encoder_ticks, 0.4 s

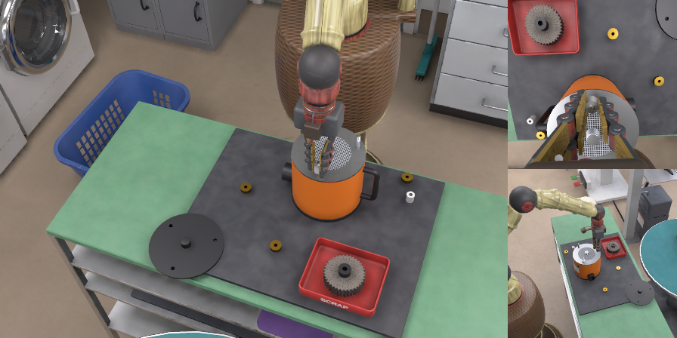R joints 4 11 28 88 0 52 13, 606 -36 1066, 1 0 -100, -29 -96 0, 16. Torso joints 266. Base. Camera 1472 -16 2124, -62 -12 -78, -10 99 -7
2090,2170,2370,3052,2050,2639,2197,16,266,0,0,2048

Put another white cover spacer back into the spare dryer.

2092,2179,2374,3050,2052,2630,2194,0,266,0,0,2048
